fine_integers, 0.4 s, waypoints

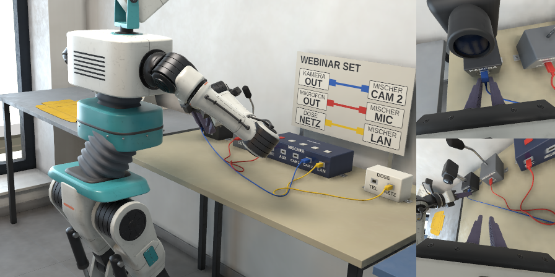R 429 -20 136, 48 58 -65, -12 -70 -71, 20. L 629 212 47, 52 -2 -85, -6 -100 -1, 20. Base. Camera -942 -1387 641, 68 68 -27, 72 -70 4
42924,-1991,13553,-23151,3840,-5420,1971,62950,21176,4742,30140,-891,8503,1975,0,0,0

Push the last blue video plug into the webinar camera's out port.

43082,-1999,13452,-23147,3856,-5393,1971,62973,21108,4702,30038,-876,8753,3375,30,-3,-6
